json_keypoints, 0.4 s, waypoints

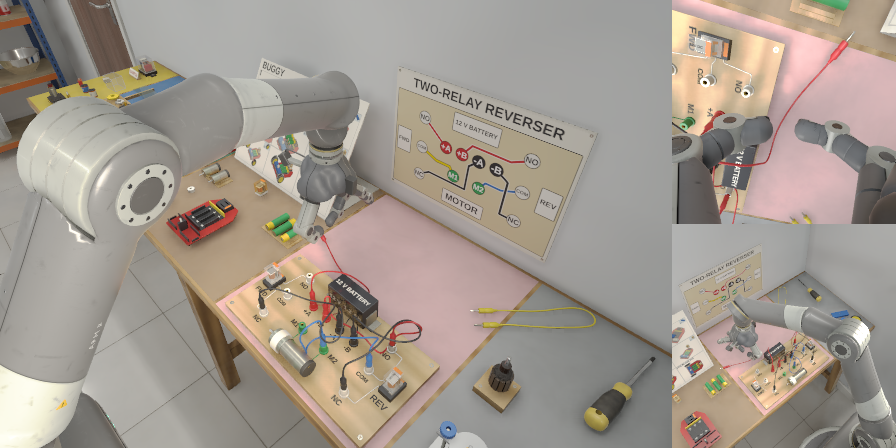R 650 100 969, -4 6 -100, 99 17 -3, 19, tips 0 -23 158, 30 125 157, 0 20 160, -30 125 157. Base. Camera 212 -388 1553, 52 54 -66, 70 -72 -3
{"arm": {"points": [654.5, 92.8, 1088.5, 630.6, 96.6, 969.3, 669.3, 103.1, 968.2], "thumb": [0.0, -22.5, 157.9], "index": [30.3, 124.9, 156.7], "middle": [0.0, 20.0, 160.0], "ring": [-30.3, 124.6, 156.9]}, "base": [0.0, 0.0, 0.000]}

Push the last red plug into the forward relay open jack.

{"arm": {"points": [689.5, 143.4, 1083.0, 675.5, 144.5, 962.1, 715.3, 140.7, 964.1], "thumb": [0.0, -22.4, 157.9], "index": [30.3, 124.7, 156.9], "middle": [0.0, 19.6, 160.2], "ring": [-30.3, 124.3, 156.9]}}
